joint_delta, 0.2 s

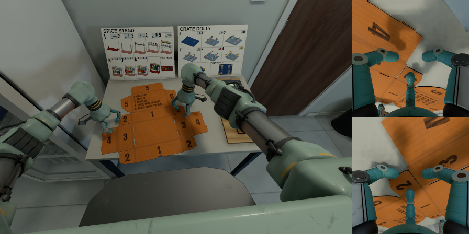R joints 65 3 -70 27 100 -93 -79, 614 -100 17, -10 13 -99, -60 78 16, 48, tips 0 -32 134, 28 16 134, -28 16 134. L joints 54 34 -61 63 100 -99 -60, 557 277 16, -6 -15 -99, 38 91 -16, 49, tips 0 32 134, 28 -16 133, -28 -16 133. Torso joints 497. Base. Head -6 54. Camera 101 -6 682, 58 -6 -81, -10 -99 0

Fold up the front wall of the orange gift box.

R486487496476479532483501i500500500m500500500 L485490497494479519490501t500500500i500500500m500500500 B500500500
